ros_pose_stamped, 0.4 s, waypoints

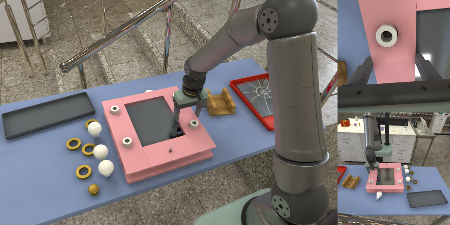R 491 23 931, 1 0 -100, 3 100 0, 76. Base. Camera -72 414 1626, 62 -34 -71, -41 -91 8
pose: {position: {x: 0.4906, y: 0.0234, z: 0.9311}, orientation: {x: 0.013, y: 1.000, z: -0.001, w: 0.003}}
gripper: {position: 0.0764}
base: {forward: 0.0000, left: 0.0000, turn_left: 0.000}

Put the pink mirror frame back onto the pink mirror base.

pose: {position: {x: 0.4898, y: 0.0231, z: 0.9299}, orientation: {x: 0.012, y: 1.000, z: 0.000, w: 0.003}}
gripper: {position: 0.0934}
base: {forward: 0.0000, left: 0.0001, turn_left: 0.000}
